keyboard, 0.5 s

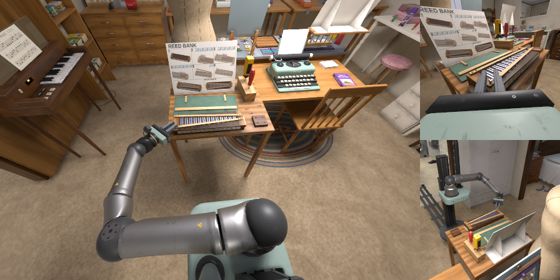R -190 609 519, 63 9 77, 78 0 -63, 15. Camera 1447, 0 82 57, 100 0 0

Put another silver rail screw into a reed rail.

> d101 r20 w47 k12 e2 j14 z7
